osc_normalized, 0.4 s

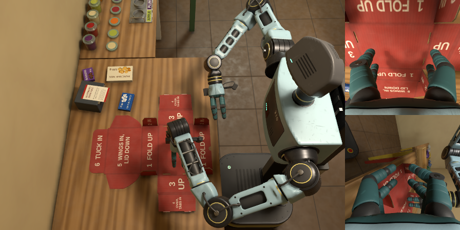R 274 -105 980, -12 89 -45, 18 46 87, 24, tips 18 -20 131, 19 20 131, -19 20 131, -19 -20 131. L 447 31 943, 1 -4 -100, -1 100 -4, 112, tips 19 64 131, 19 -64 131, -19 -64 131, -19 64 131. Base. Camera 439 514 2184, 2 -46 -89, -100 0 -3

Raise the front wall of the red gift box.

[-0.005, 0.012, -0.251, -0.134, 0.105, 0.017, 0.85, 0.000, 0.040, -0.001, 0.000, -0.034, 0.000, 0.000, -0.027, -0.001, 0.000, 0.027, -0.001, -0.003, -0.013, -0.282, 0.005, 0.004, -0.003, -1.00, 0.000, 0.000, 0.000, 0.000, 0.000, 0.000, 0.000, 0.000, 0.000, 0.000, 0.000, 0.000, 0.000, 0.000, 0.000]
